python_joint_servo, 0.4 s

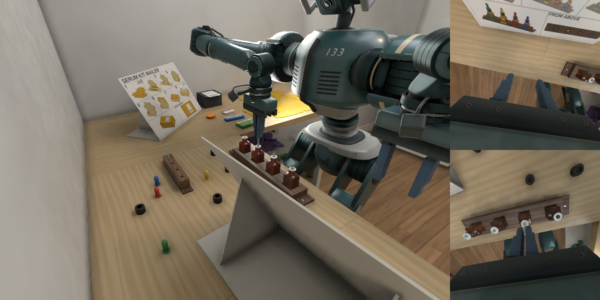R joints 105 23 -99 126 -81 80 -78, 296 -37 131, 1 0 -100, 0 -100 0, 5. L joints 93 91 -74 132 102 -104 42, 292 362 194, 1 0 -100, 0 -100 0, 47. Torso joints 362. Base. Camera 708 501 454, -41 -77 -49, -87 49 -4
right.servo_j([1.826, 0.401, -1.720, 2.204, -1.416, 1.393, -1.366])
right.gripper.move(0.005)
left.servo_j([1.620, 1.597, -1.286, 2.296, 1.789, -1.815, 0.730])
left.gripper.move(0.047)
torso.move(0.362)
base.move(0.000, 0.000, 0.000)

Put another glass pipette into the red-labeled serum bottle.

right.servo_j([1.770, 0.390, -1.778, 2.208, -1.508, 1.355, -1.346])
right.gripper.move(0.000)
